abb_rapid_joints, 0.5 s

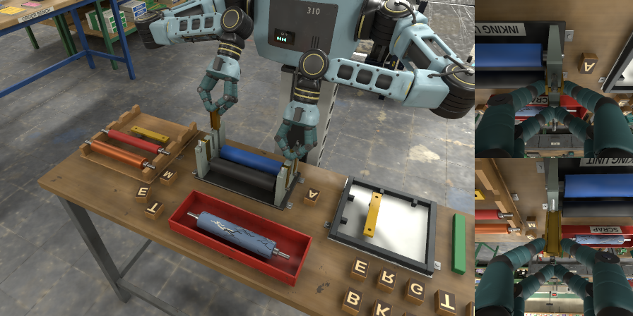R joints 73 44 -71 139 -132 103 173, 432 -113 1007, 61 -1 -79, 0 100 -2, 15, tips 19 -17 131, 19 15 131, -19 6 127, -19 -5 127. L joints 75 45 -80 129 -124 93 172, 436 116 940, 41 1 -91, -1 100 1, 15, tips 18 16 131, 19 -15 131, -19 -5 127, -19 6 127. Torso joints 679. Base. Camera 1025 273 1469, -65 -35 -67, -46 89 -1
T_ROB_R: MoveAbsJ [73.2,44.0,-71.4,138.8,-131.7,102.8,172.8], vmax, fine, tool0;
T_ROB_R: g_MoveTo 15.1;
T_ROB_R: Set_thumb [19.1,-16.7,130.9];
T_ROB_R: Set_index [18.6,14.7,130.6];
T_ROB_R: Set_middle [-18.6,5.5,127.2];
T_ROB_R: Set_ring [-18.6,-5.5,127.1];
T_ROB_L: MoveAbsJ [74.5,45.0,-80.1,129.4,-123.7,93.2,171.6], vmax, fine, tool0;
T_ROB_L: g_MoveTo 15.1;
T_ROB_L: Set_thumb [18.3,16.1,130.8];
T_ROB_L: Set_index [18.6,-15.2,130.6];
T_ROB_L: Set_middle [-18.6,-4.7,126.9];
T_ROB_L: Set_ring [-18.6,6.5,127.1];
Set_torso [678.8];
Set_base [0.0,0.0,0.0];

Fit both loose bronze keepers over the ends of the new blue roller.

T_ROB_R: MoveAbsJ [65.3,44.3,-75.3,138.3,-142.3,100.0,172.5], vmax, fine, tool0;
T_ROB_R: g_MoveTo 0.2;
T_ROB_R: Set_thumb [19.0,-0.6,124.5];
T_ROB_R: Set_index [18.6,-9.5,118.1];
T_ROB_R: Set_middle [-18.6,-6.9,120.0];
T_ROB_R: Set_ring [-18.6,7.6,120.2];
T_ROB_L: MoveAbsJ [74.4,45.0,-80.2,129.4,-123.8,93.1,171.6], vmax, fine, tool0;
T_ROB_L: g_MoveTo 0.5;
T_ROB_L: Set_thumb [18.3,0.2,124.8];
T_ROB_L: Set_index [18.6,9.9,117.6];
T_ROB_L: Set_middle [-18.6,7.4,120.0];
T_ROB_L: Set_ring [-18.6,-6.1,120.2];
Set_base [0.1,0.0,0.0];
